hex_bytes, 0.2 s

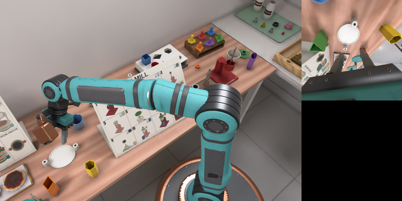R -368 871 475, -19 90 -39, 91 0 -43, 49. Base. Camera 1006, 0 80 60, 100 0 0

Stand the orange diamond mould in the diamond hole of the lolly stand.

5FF8BB9157DB8077C08DA800800800
